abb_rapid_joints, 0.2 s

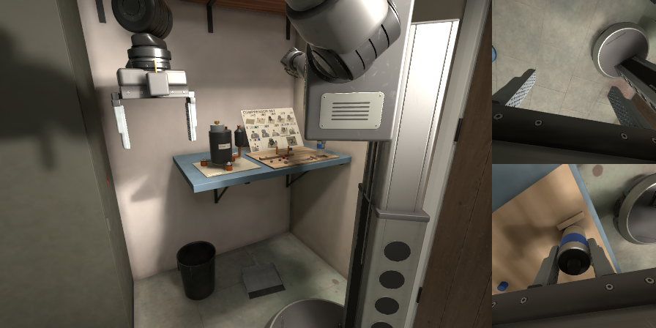R joints 127 63 97 115 47 -1 70, 19 -647 81, 0 0 -100, -39 92 0, 41. L joints 135 44 -126 133 -67 22 -53, 401 299 284, 0 0 -100, -73 -69 0, 110. Torso joints 796. Base. Camera 145 687 356, 22 -93 -28, -97 -22 -3
T_ROB_R: MoveAbsJ [126.6,63.0,96.7,115.3,47.4,-1.1,70.1], vmax, fine, tool0;
T_ROB_R: g_MoveTo 41.0;
T_ROB_L: MoveAbsJ [135.2,43.8,-125.6,133.1,-67.1,21.5,-53.1], vmax, fine, tool0;
T_ROB_L: g_MoveTo 110.0;
Set_torso [796.5];
Set_base [0.0,0.0,0.0];

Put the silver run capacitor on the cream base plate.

T_ROB_R: MoveAbsJ [127.6,57.6,90.8,118.6,51.8,2.0,70.2], vmax, fine, tool0;
T_ROB_R: g_MoveTo 34.2;
T_ROB_L: MoveAbsJ [135.2,43.9,-125.6,133.0,-67.2,21.5,-53.3], vmax, fine, tool0;
